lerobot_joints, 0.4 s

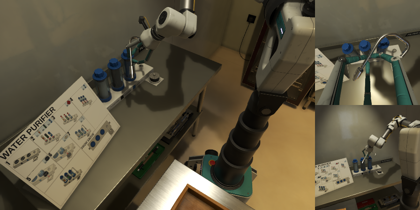R joints 107 33 -126 133 45 -84 -99, 577 -117 271, 63 -20 -75, -72 -53 -46, 17, tips 0 -8 200, 15 10 200, -16 10 201. Torso joints 459. Base. Camera 270 683 884, 15 -65 -74, -97 -23 0
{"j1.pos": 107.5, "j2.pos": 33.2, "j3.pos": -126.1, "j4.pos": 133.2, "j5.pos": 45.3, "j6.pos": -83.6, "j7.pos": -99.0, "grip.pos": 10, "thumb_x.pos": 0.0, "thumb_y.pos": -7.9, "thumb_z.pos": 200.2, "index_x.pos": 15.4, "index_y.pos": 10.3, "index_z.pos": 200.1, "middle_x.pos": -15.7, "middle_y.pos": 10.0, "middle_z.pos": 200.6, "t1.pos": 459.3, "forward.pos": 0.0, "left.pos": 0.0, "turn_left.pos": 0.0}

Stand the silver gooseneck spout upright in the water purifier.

{"j1.pos": 102.6, "j2.pos": 44.1, "j3.pos": -131.2, "j4.pos": 139.6, "j5.pos": 16.5, "j6.pos": -100.1, "j7.pos": -112.6, "grip.pos": 1, "thumb_x.pos": 0.0, "thumb_y.pos": 10.4, "thumb_z.pos": 193.1, "index_x.pos": 12.7, "index_y.pos": -4.2, "index_z.pos": 197.1, "middle_x.pos": -13.6, "middle_y.pos": -4.2, "middle_z.pos": 198.0, "t1.pos": 459.7, "forward.pos": 0.1, "left.pos": -0.1, "turn_left.pos": 0.0}
